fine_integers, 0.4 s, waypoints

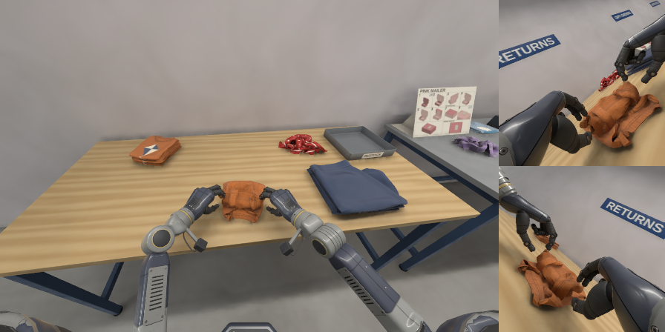R 499 -64 884, 56 39 -73, 60 42 68, 30, tips 15 24 124, 23 69 125, 6 69 125, -10 40 66, -21 39 59. L 509 114 886, 59 -33 -74, -64 36 -68, 29, tips 15 -25 124, 24 -69 125, 6 -69 125, -10 -40 66, -22 -39 60. Base. Head 0 40. Camera 117 -1 1386, 76 0 -65, 0 -100 0
49880,-6379,88441,12214,23455,9250,2969,1507,2448,12423,2332,6939,12481,612,6894,12510,-969,4008,6576,-2136,3933,5946,50897,11405,88634,-13337,22616,-8816,2892,1483,-2493,12424,2397,-6906,12534,639,-6863,12539,-1001,-4013,6598,-2156,-3901,5984,0,0,0,-12,7006

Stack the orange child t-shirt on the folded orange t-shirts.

50536,-11113,94692,12235,26716,4917,2950,1509,2435,12417,2332,6987,12481,616,6927,12514,-978,4001,6543,-2119,3935,5957,51096,15552,94664,-13620,25854,-4813,2838,1518,-2447,12447,2351,-6859,12591,658,-6917,12591,-1003,-4015,6624,-2135,-3903,5997,3,-3,-1,-13,7010
